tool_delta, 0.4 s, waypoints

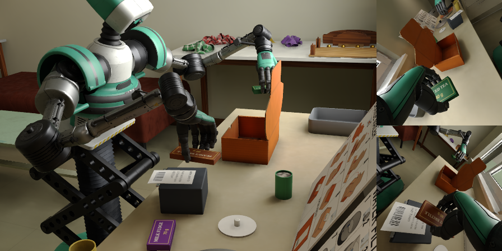R -13 424 983, 1 100 5, 43 -5 90, 45, tips 14 14 124, 21 73 125, 4 74 125, -12 75 122, -28 69 109. L 261 429 1567, -1 100 -5, -1 5 100, 49, tips 15 -11 124, 21 -75 125, 4 -75 125, -12 -76 122, -27 -88 110. Base. Camera 1311, -2 34 94, 100 6 0

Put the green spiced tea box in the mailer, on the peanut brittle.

R487646512499499498486t501524496i500487497m500492498r500497500l500500500 L515487501500502521486t500477496i500512498m501507499r500503500l500499500 B500500500
